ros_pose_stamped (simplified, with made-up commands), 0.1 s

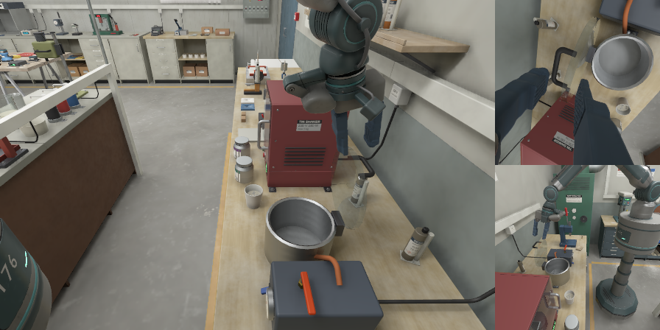R 772 -34 1130, 33 3 -94, -86 42 -29, 40. Camera 387 -354 1397, 36 74 -57, 90 -44 0
pose: {position: {x: 0.7724, y: -0.0341, z: 1.1299}, orientation: {x: -0.535, y: 0.828, z: -0.077, w: 0.148}}
gripper: {position: 0.0398}

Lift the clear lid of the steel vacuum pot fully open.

pose: {position: {x: 0.7732, y: -0.0320, z: 1.1049}, orientation: {x: -0.537, y: 0.819, z: -0.104, w: 0.171}}
